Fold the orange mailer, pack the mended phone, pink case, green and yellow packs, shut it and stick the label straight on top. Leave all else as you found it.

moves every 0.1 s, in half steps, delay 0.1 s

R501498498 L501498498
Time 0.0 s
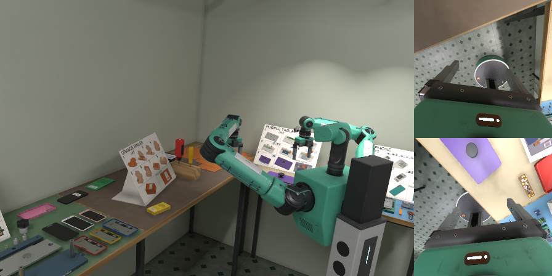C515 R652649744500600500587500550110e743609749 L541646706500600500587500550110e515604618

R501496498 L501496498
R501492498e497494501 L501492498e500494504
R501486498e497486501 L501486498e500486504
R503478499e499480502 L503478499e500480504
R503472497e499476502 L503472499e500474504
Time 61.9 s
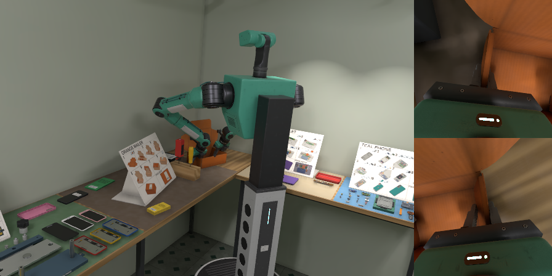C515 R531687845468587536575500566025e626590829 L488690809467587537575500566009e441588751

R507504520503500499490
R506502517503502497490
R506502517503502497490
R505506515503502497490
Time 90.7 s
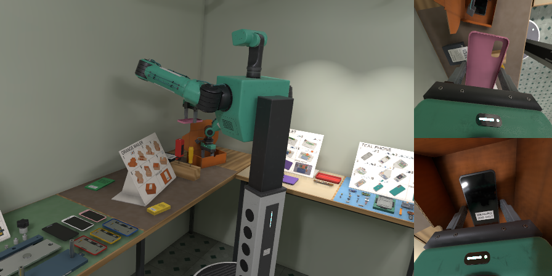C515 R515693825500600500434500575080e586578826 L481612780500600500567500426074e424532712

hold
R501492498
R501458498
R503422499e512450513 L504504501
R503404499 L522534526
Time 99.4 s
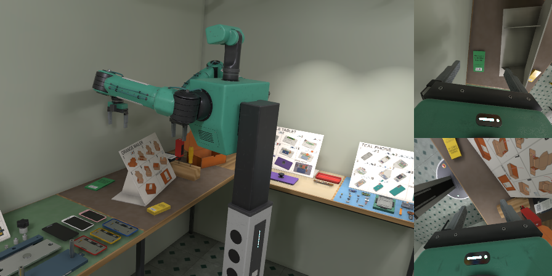C515 R468617688500600501432500573080e511530762 L378614721500600500587500451105e391543628

B493516509
hold
hold
hold
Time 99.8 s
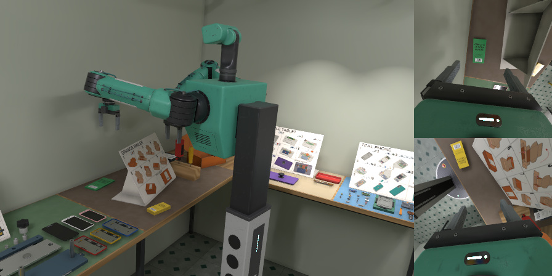C515 R465617681500600501430500572080e507531757 L375614712500600500588500453105e390543622

hold
hold
hold
hold
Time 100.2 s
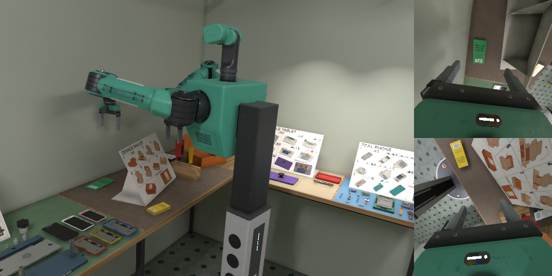C515 R465617682500600500430500572080e507530757 L374614712500600500588500453105e389542621

hold
hold
hold
R496542471500498500500 L495544490500498500500
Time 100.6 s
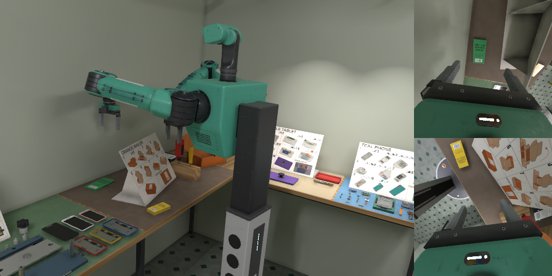C515 R465617682500600500430500572080e507530757 L374614713500600500588500453105e389543622

R490586443500496500500 L489588483500496500500
R484602431500496500500 L484608481500496500500e498560506
R484602431500496500500 L483606483502496501500e500554506
R489600434 L488604482
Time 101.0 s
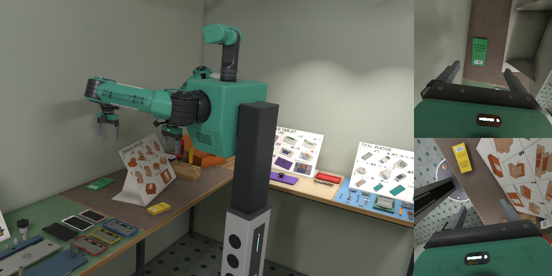C515 R463633672500600500429500570080e495541750 L372630710500600500589500455105e389551621

R491600434499496502500 L490604481500496500500
R490598436499496502500e453576439 L489602483500496500500e509564514
R489602434499496502500e457578434 L489606485500496500500e514564518
R487598435499496502500e465580435 L487602484501496503500e516564519
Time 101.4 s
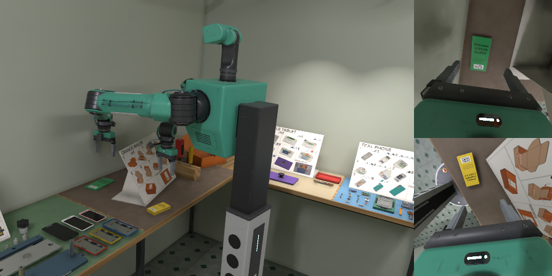C515 R459658656501600501426500568080e479562733 L368657706501600500591499458105e390567623

R487600435499496502500e482604442 L489604483501496503500
R488598437499496502500e502626451 L489600485500496500500
R491594441497496501500e522640459 L491598486500496500500
R494556466e523594479 L497558492
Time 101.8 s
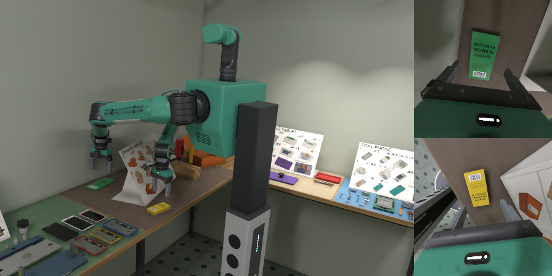C515 R455681642500600500424500565080e478589720 L365680703501600500592499461105e395582626

R500516489e510532495 L501514498
Re504506501
hold
R501502503 L503500499
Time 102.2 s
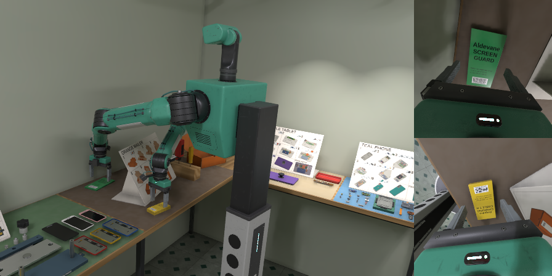C515 R455685639500600500424500565080e479593719 L364685702500600500592500461105e395584627

R500518504 L503518499
R498534506 L503534499
R499538504e516536498 L504536500
R500530500500500500468e522544500 L504526501499500502467
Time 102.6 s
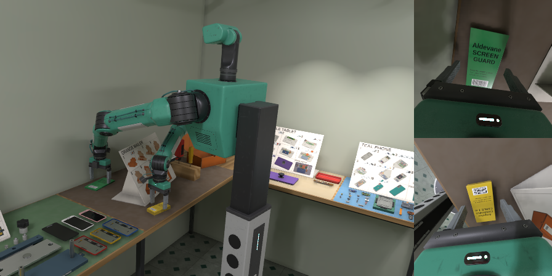C515 R454690639500600500424500565080e480595719 L364690702500600500592500461105e397587628

R504516500e517532500 L504514500
hold
R502498501
hold
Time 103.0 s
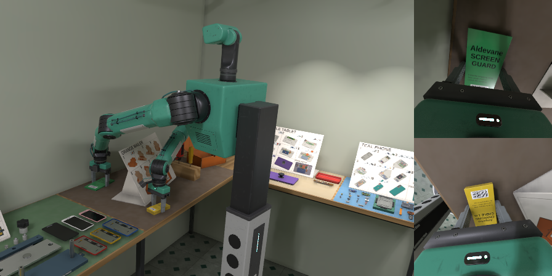C515 R454694640500600500424501565054e483601719 L364694702500600500592500461079e399590630

hold
R503492503 L504490501
R506462517 L508450507500502500500
R512432537 L516408515500504500500
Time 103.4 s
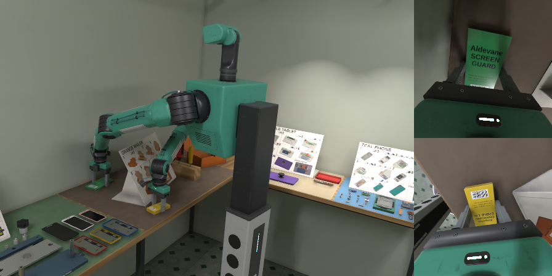C515 R454691641500600500424500565054e484599721 L365690703500600500592500461078e398587629

R523426567 L529384531500506500500e475428497
R531436596 L541382544501506498500e487428512
R535442610500500500500 L544382552501506498500
R534444612e557436597 L544382552498508499500
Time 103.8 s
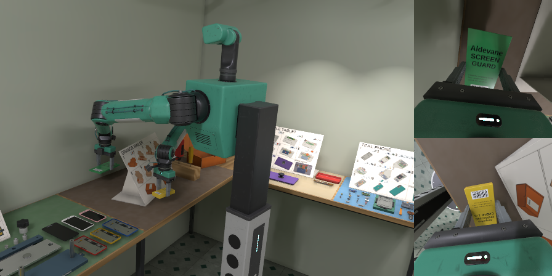C515 R460676660500600499424500565054e491587740 L372665711500600501590500457078e393571628

R533444607e563434591 L543382549498508499500
R533444607e572434586 L544382547500508500500
R533444609e579436578 L547388546500508500500
R533444609e591436576 L551394546500508500500
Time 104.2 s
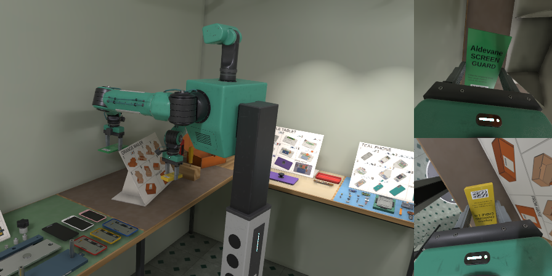C515 R467664684500600500424500565054e507573759 L381639722500600500587500451078e394557634

R533444609e596436567 L559406540500508500500
R533444607502500501500e600436558 L569418538500508500500
R533444607 L578430532500508500500
R533444607 L589442526500508500500
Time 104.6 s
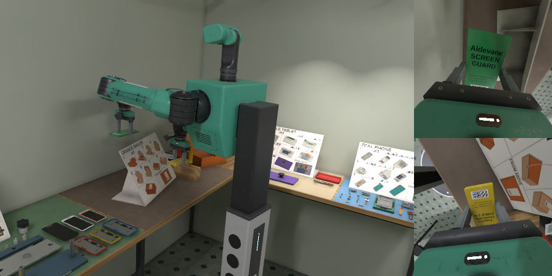C515 R475651708499600500424500565054e530559772 L396621731499600500584500446078e398547639

R532444607 L597456521501508498500e524474533
R531444609 L609468519501508498500
R531444609 L619480514500508500500
R532442607e597464505 L625490510500508500500
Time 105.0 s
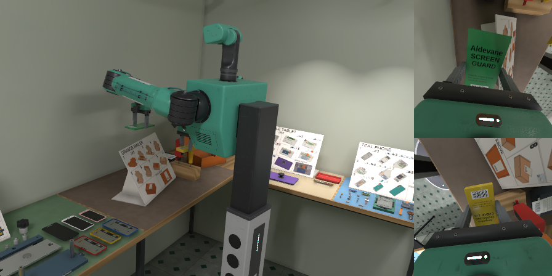C515 R482639732499600500424500565054e556550777 L419614736499600500581501441078e403542645

R532442607 L628496507498506499500
R530442606 L631498506499506497500e541494544
R530444606 L631498506501508498500e545494545
R532442607 L622498507500508500500e548498547
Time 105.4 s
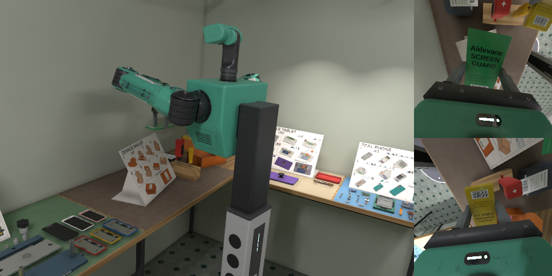C515 R489629753500600499424500565054e572546777 L444614737500600500578500437078e409540651

R530442604 L574498503e532502529
R526446598 L524498499501502498500e511504511
R515464560
hold
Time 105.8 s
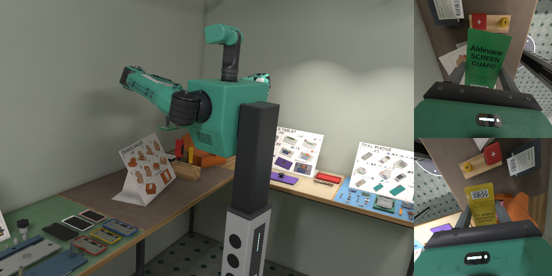C515 R496617776500600499424500565054e587543774 L458614739500600500576500435078e416539657

R499498497
hold
L503498497
hold
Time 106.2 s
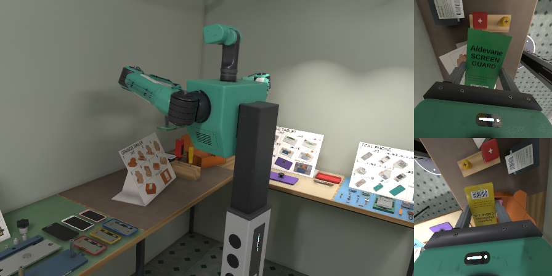C515 R495617776500600500424500565054e587543774 L457614738500600500576500435078e416539657

R500498494 L500498496
R497498492 L498498493
hold
hold
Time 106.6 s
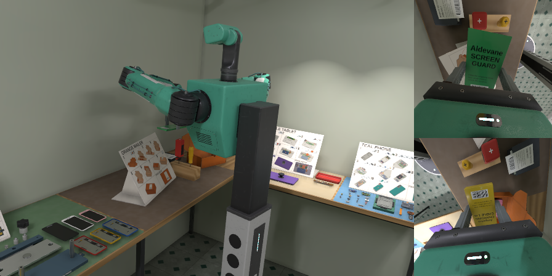C515 R495617776500600500424500565054e586543774 L457614738500600500576500435078e415539657

hold
hold
B500498500
B502491498
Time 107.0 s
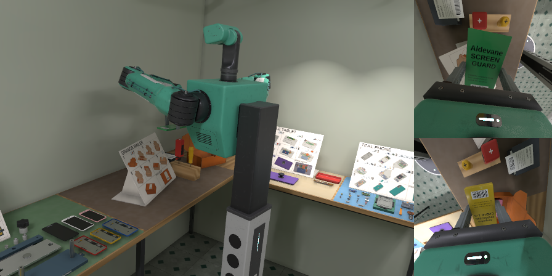C515 R495617776500600500424500565054e587544774 L458614738500600500576500435078e416539657

B504482495
B506472493
B508463491
B509455488
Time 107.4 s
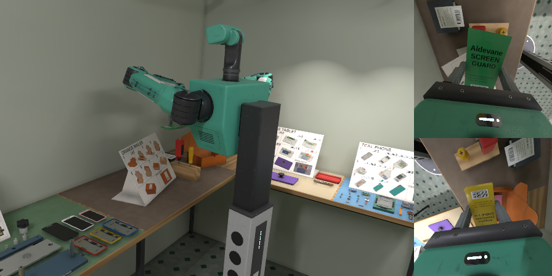C515 R504617787500600500425500567054e595544784 L465614750500600500575500433078e422539670

B510449486
B511445486
B512442485
B512440485
